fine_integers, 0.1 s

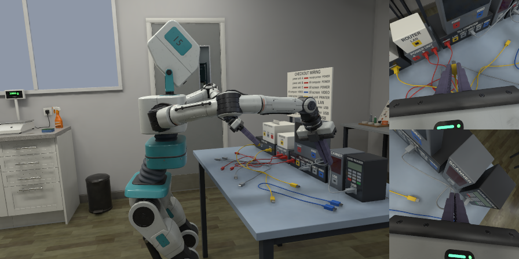R 709 -290 133, 43 15 -89, 67 -71 21, 3. L 513 92 140, 69 -15 -71, -21 -98 0, 15. Base. Camera 192 -1325 444, -1 99 -15, 100 0 -5
70927,-28989,13282,27806,11812,7265,292,51268,9209,14023,28115,-2998,11641,1472,0,0,0

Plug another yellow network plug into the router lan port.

70943,-29013,13287,27802,11803,7260,0,54661,13508,13824,28828,-673,11940,0,0,1,0
